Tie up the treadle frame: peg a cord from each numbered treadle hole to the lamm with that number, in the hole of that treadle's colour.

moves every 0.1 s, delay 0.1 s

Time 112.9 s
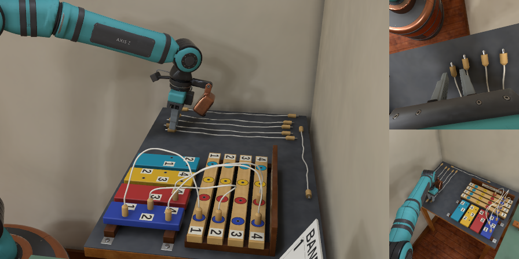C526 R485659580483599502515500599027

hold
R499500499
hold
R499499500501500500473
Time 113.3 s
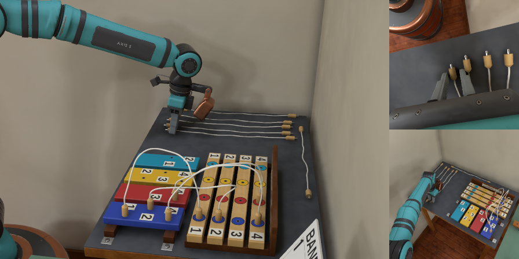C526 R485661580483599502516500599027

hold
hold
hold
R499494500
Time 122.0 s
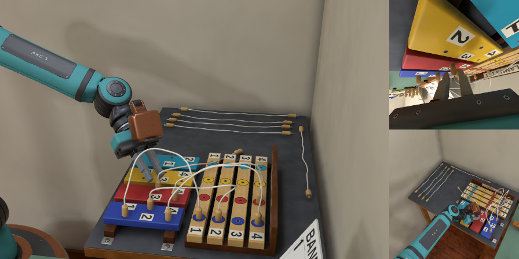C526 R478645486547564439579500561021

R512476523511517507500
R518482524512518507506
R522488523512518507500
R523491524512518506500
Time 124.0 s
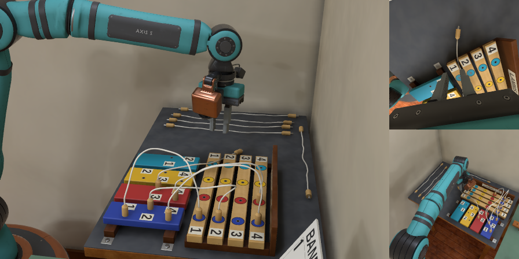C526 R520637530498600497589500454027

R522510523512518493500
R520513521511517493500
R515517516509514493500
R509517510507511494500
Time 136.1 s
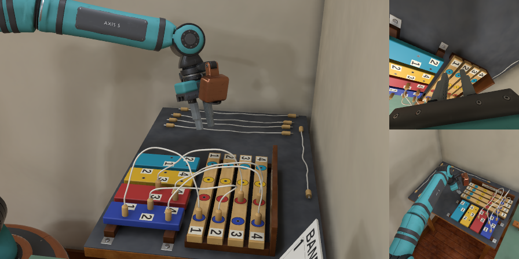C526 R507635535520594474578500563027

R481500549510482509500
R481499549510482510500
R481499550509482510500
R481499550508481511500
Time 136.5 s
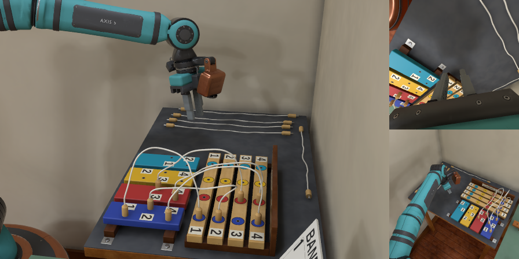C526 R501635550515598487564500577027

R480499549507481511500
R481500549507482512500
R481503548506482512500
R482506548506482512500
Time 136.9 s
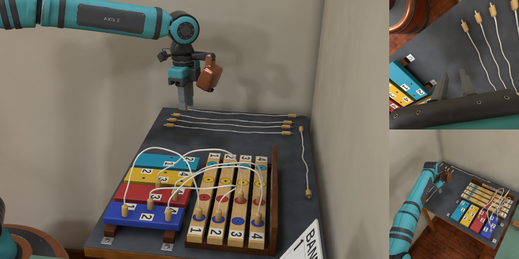C526 R495635568503600498544501590027

R482511546505482512500
R483515542504483512500
R487520532503486511500
R492522521502489508500
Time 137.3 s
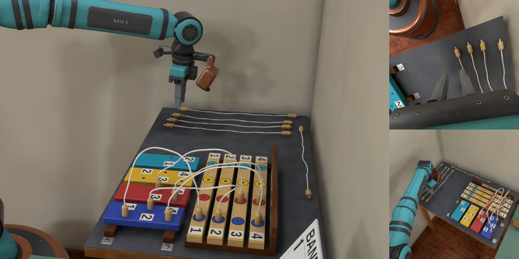C526 R489641585487599502522501598027

R495516510501494505500
hold
hold
hold
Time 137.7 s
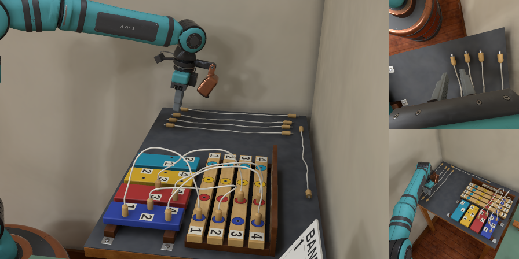C526 R488645588483598502516501599027

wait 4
R500499499
hold
hold
hold
R495507501
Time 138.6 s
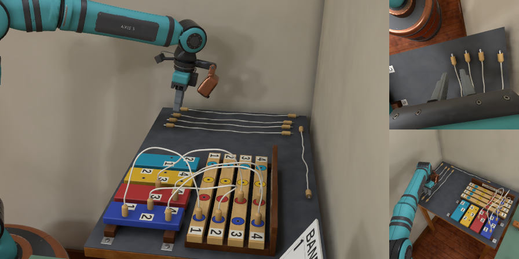C526 R488645587483598502516500599027

R492516501
R488524502
R488527502501500500500
R489527503
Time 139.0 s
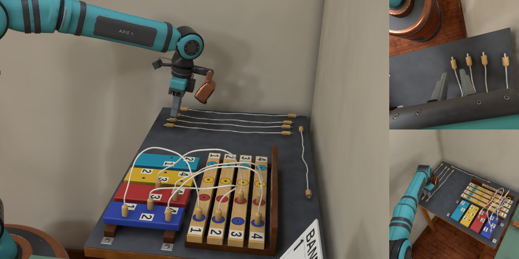C526 R485652588483598503516500599027

R492524502
R495519501
R498513500
R499507500
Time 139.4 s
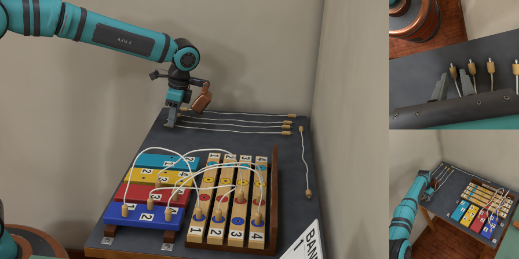C526 R483660589483598503516500599027

hold
hold
R499498500500500500473
hold
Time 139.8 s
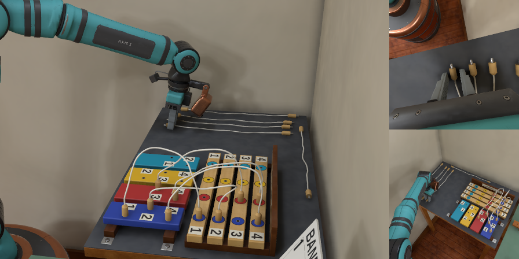C526 R483661589483598503516500599013

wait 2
R499498500
R499490499
R499481499
R499473499
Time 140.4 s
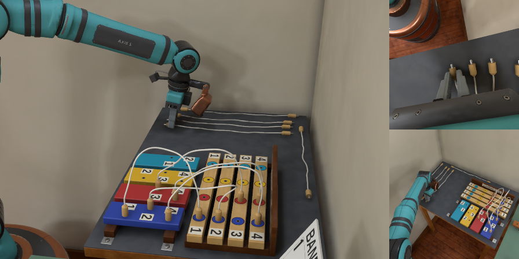C526 R483660589483598503516500599013

R499472500
R499480501
R499490500
hold
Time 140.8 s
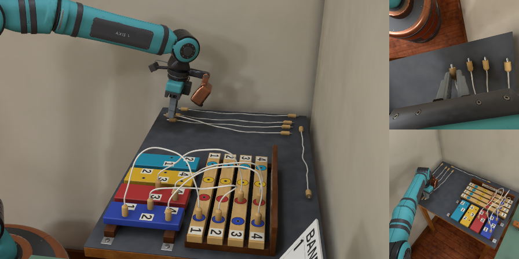C526 R483652589483598503516500599013

hold
hold
R500487497499501497500
R500474492499503495500
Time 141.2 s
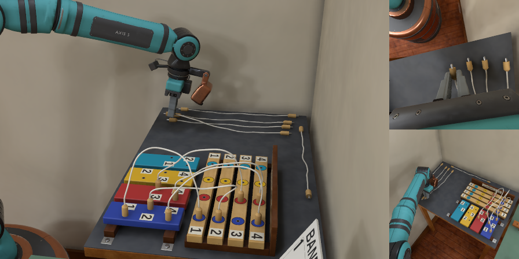C526 R483651588483599503517500599013

R501460481498506490500
R502456469497509486500
R504460457496511483500
R505469448495512482500
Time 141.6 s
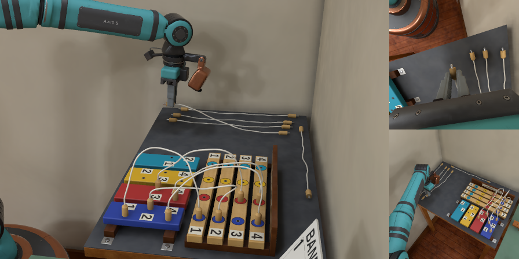C526 R484636579498600501526500596013

R506481441494512482500
R507489437493512482500
R507495434492512482500
R507497433491512482500
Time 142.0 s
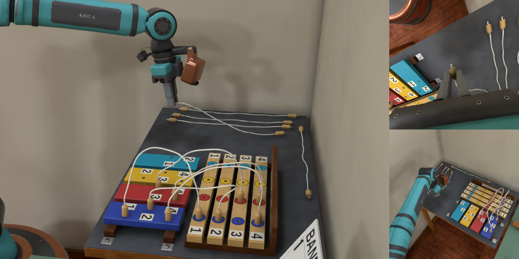C526 R486631560517598494539499592013

R507499432490512483500
R507499432490512483500
R507499432489512483500
R507499432489512483500
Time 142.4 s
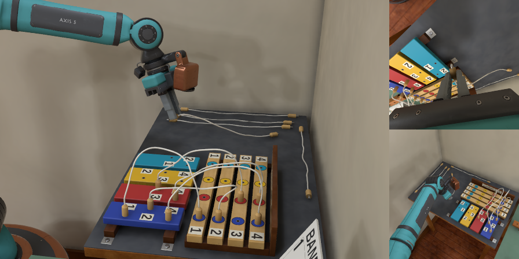C526 R489631533537590477553500584013

R507499432488513484500
R507500432488513485500
R507501432487513485500
R506505433486512486500
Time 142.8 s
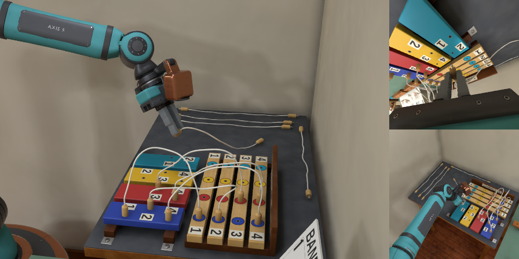C526 R492631509548578459566499575013

R507516442487511487500
R509526454489509489500
R509532471491507492500
R507529484494505495500
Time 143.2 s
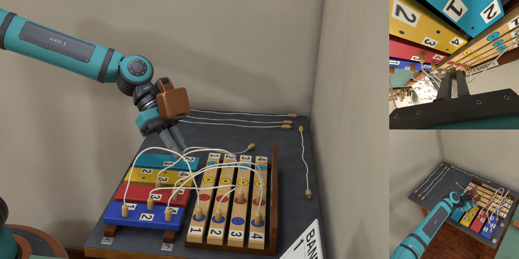C526 R495639491552564443574499567013

R503519493
hold
hold
hold
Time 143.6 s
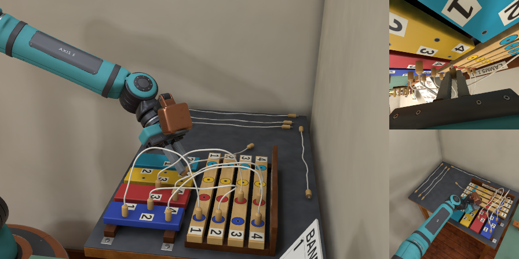C526 R496644489551561440576500565013

hold
hold
R498503501
R498508502
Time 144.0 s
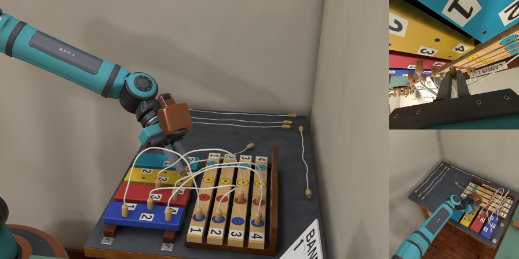C526 R496644489551562440576500565013

R498511502
R498510501
R499507500
R500504499
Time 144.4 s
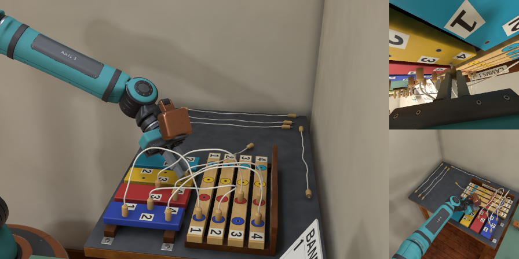C526 R496648490551562440576500565013

R499502500
R498503501
R498503502
R497502503
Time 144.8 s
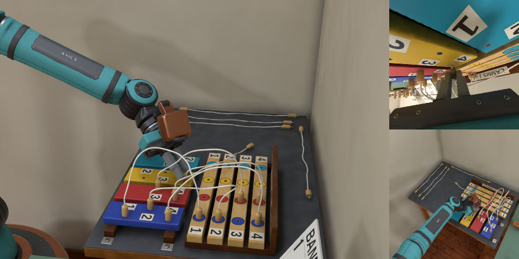C526 R496649490552561440576500565013

R496501504
R495500505
R495500506
R494500506
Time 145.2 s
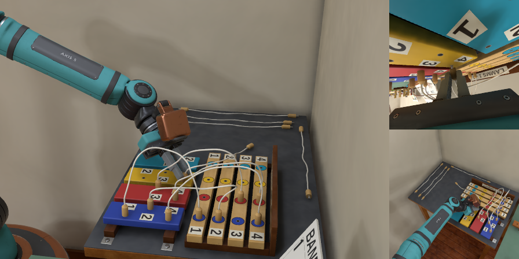C526 R495648490552560439576500565013

R494500506
R494500506
hold
R498500502
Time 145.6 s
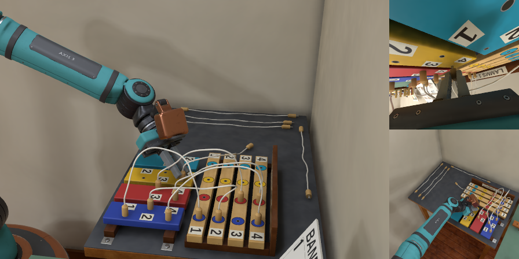C526 R494648492552561440576500565013

R499501501
hold
R499504501
R499506501
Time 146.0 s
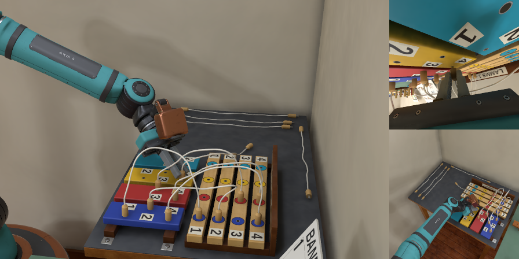C526 R494648492551561440576500565013

R499508501
R499510501
hold
hold
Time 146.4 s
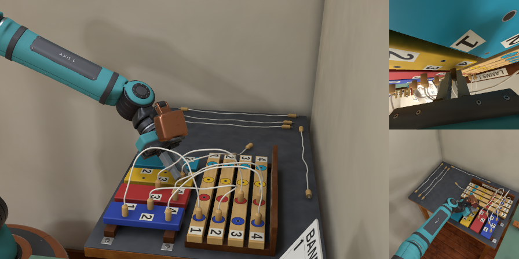C526 R493650492552560439576500565013

hold
hold
hold
R500501500
R500497500
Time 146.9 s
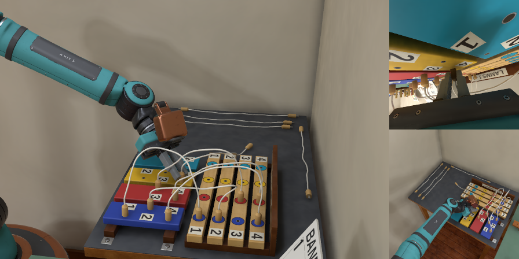C526 R493650492552560439576500565013

R500496500
hold
hold
R500496500499500499510
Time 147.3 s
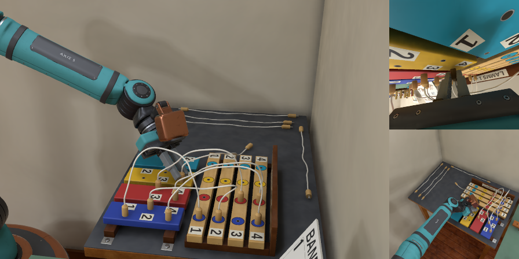C526 R493650492551562440576500565013

R500496500499500499508
hold
hold
R498497501
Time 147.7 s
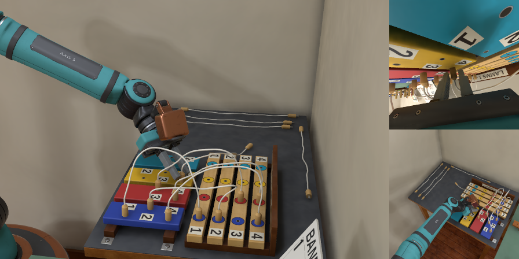C526 R494649492551561440576500565021

R495488505502502501500
R492477511504505503500
R496470517507510505500
R503470522509514507500
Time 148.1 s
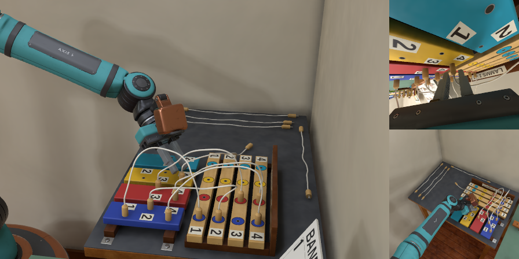C526 R492645494548564440579500562021

R513476525511516508500
R518483526513517508506
R521488526513517507500
R522492525513518506500
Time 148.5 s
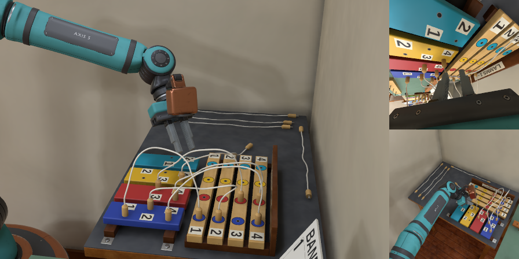C526 R498636504527578443590500543027

R523494526514518505500
R524496526514518504500
R524497527514517504500
R523498527514517503500
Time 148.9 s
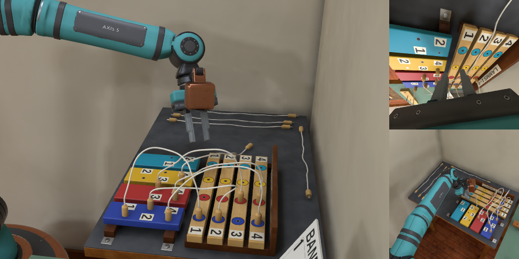C526 R507635513511588453598500522027

R523499527515517502500
R523499527515517501500
R524499527515517501500
R524499527515517500500
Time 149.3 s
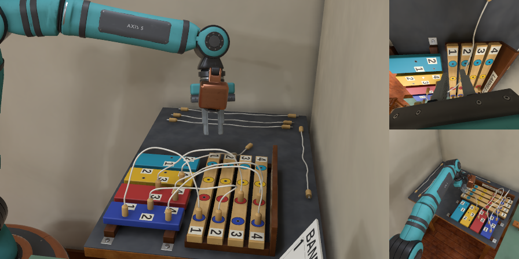C526 R515635522502594467600500503027

R524499527515517499500
R523500527515517498500
R523501526514517498500
R523502526514517497500
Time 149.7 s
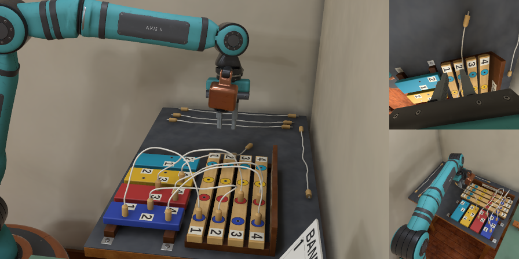C526 R525636533497599487598500479027

R523504526514517496500
R522506526514518495500
R521510524514517494500
R520514522513516494500
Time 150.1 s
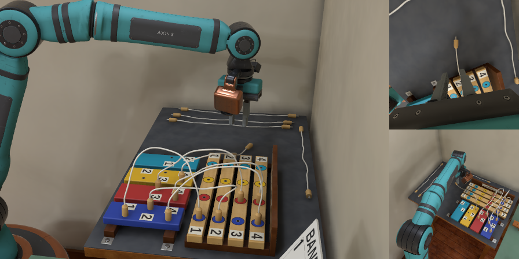C526 R533638542502600504591500458027

R515517517511514494500
R509517512508511495500
R504512506505507496500
hold
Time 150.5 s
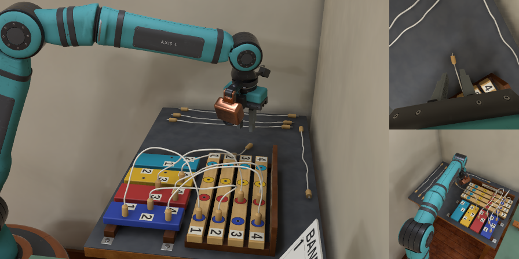C526 R538644546508599513584500446027

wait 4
R498498501
hold
hold
hold
